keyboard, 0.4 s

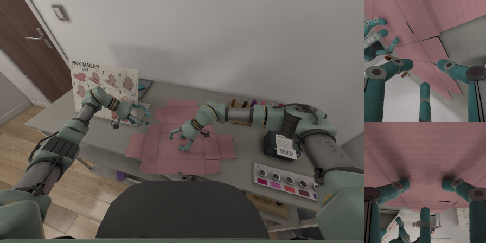R -18 588 386, -53 85 2, -43 -25 -87, 58, tips 0 -36 146, 31 20 146, -33 19 146. L -194 546 485, 76 64 -1, -64 76 1, 45, tips 0 31 147, 27 -15 147, -26 -15 146. Base. Head 0 49. Camera 615, 0 75 66, 100 0 0

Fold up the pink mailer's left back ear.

R> f4 z6 thumb 0 -1 0 index 2 -1 0 L> d8 f33
